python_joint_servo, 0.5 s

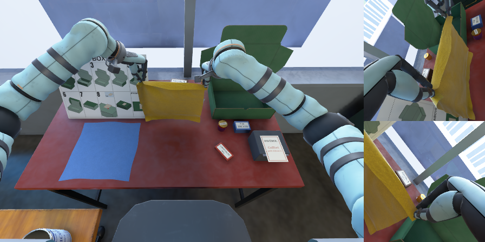R joints 55 34 -41 100 64 -100 78, 549 -86 1059, 7 2 -100, 98 18 7, 0, tips 11 32 105, 14 42 105, 6 38 53. L joints 58 47 -39 92 97 -82 21, 548 142 1083, 0 -1 -100, -67 74 -1, 0, tips 12 -33 105, 14 -45 106, 5 -38 52. Torso joints 343. Base. Head 0 52. Camera 89 0 1464, 58 0 -81, 0 -100 0
right.servo_j([0.968, 0.586, -0.721, 1.749, 1.111, -1.747, 1.366])
right.gripper.move(0.000)
right.move_thumb(0.011, 0.032, 0.105)
right.move_index(0.014, 0.042, 0.105)
right.move_middle(0.006, 0.038, 0.053)
left.servo_j([1.015, 0.824, -0.680, 1.601, 1.686, -1.437, 0.375])
left.gripper.move(0.000)
left.move_thumb(0.012, -0.033, 0.105)
left.move_index(0.014, -0.045, 0.106)
left.move_middle(0.005, -0.038, 0.052)
torso.move(0.343)
base.move(0.000, 0.000, 0.000)
head.move(-0.002, 0.909)

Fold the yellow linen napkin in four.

right.servo_j([0.866, 0.590, -0.766, 1.839, 1.034, -1.743, 1.420])
right.move_thumb(0.014, 0.045, 0.101)
right.move_index(0.016, 0.031, 0.101)
left.servo_j([0.872, 0.842, -0.671, 1.741, 1.589, -1.384, 0.392])
left.move_thumb(0.014, -0.043, 0.102)
left.move_index(0.016, -0.033, 0.102)
